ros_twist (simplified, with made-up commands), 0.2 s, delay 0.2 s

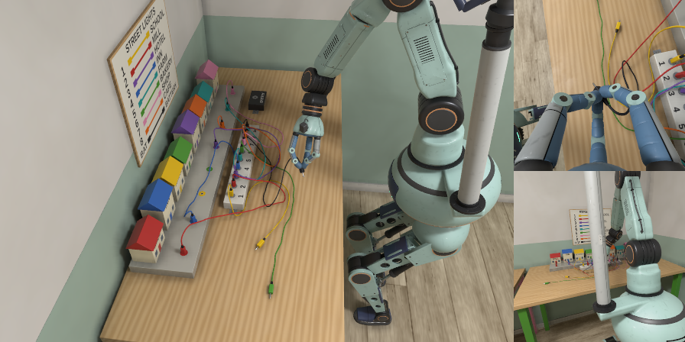R 340 108 892, 10 58 -81, 76 -57 -32, 1, tips 0 -4 141, 11 2 145, -10 2 145. Base. Camera 331 1077 1790, 11 -71 -69, -99 -13 -2

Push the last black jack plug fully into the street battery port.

twist: {linear: {x: 0.017, y: -0.264, z: 0.019}, angular: {x: -0.38, y: -0.56, z: 0.67}}
gripper: {position: 0.031}
thumb: {thumb_x: 0.000, thumb_y: -0.005, thumb_z: 0.005}
index: {index_x: 0.000, index_y: 0.000, index_z: 0.000}
middle: {middle_x: 0.000, middle_y: 0.001, middle_z: -0.005}
cmd_vel: {linear: {x: 0.000, y: 0.000}, angular: {z: 0.00}}
